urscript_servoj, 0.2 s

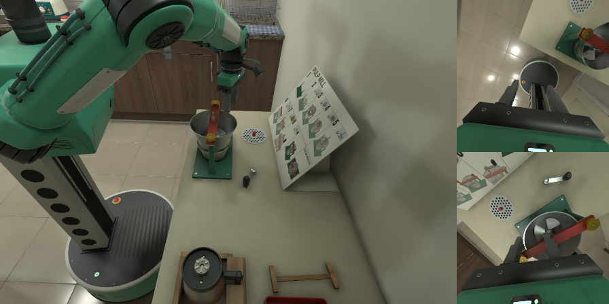R joints 129 11 -125 96 -51 65 95, 553 -8 210, 0 1 -100, -52 -85 0, 45. L joints 149 51 -116 133 -49 84 78, 349 203 312, -1 -1 -100, 11 -99 1, 60. Torso joints 583. Base. Camera 450 -674 624, 11 72 -68, 99 -13 2
servoj([2.2463, 0.1936, -2.1820, 1.6772, -0.8871, 1.1398, 1.6632]) # right
rq_move(151) # right
servoj([2.5996, 0.8870, -2.0306, 2.3265, -0.8592, 1.4601, 1.3595]) # left
rq_move(116) # left
set_torso([0.583])
set_base([0.000, 0.000, 0.0000])

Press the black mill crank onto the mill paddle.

servoj([2.2155, 0.2757, -2.2304, 1.6635, -0.9283, 1.1414, 1.5942]) # right
servoj([2.6006, 0.8887, -2.0307, 2.3276, -0.8590, 1.4612, 1.3594]) # left
set_base([0.000, 0.000, -0.0001])
